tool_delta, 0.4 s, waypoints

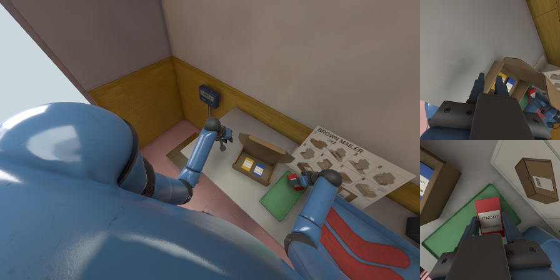R 499 795 263, -5 97 26, 98 0 19, 53. L 109 681 471, 44 87 23, 90 -41 -16, 26. Base. Camera 856, 0 82 57, 100 0 0

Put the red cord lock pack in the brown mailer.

R527453439494503516495 L500500500 B500500500
